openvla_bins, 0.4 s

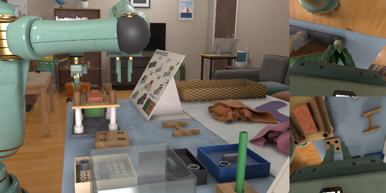R -70 -62 1017, 0 98 21, 98 -4 20, 24. L -295 -22 1320, 0 98 21, -20 -21 96, 34. Base. Camera 360, 0 -98 -21

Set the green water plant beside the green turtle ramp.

128 128 128 128 128 128 55 129 131 129 128 128 128 58 128 128 128
